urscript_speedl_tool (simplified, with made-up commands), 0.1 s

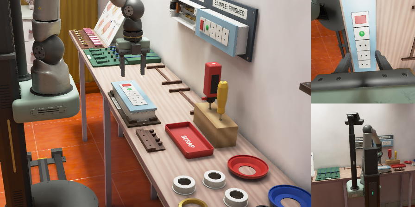R -67 479 1362, 1 100 0, 95 0 32, 62. Base. Camera 619, 1 40 92, 100 -3 0

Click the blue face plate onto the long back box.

speedl(in_tool([0.000, 0.000, 0.000, 0.00, 0.00, 0.00]), a=5)
rq_move(112)
set_base([0.000, 0.000, 0.00])
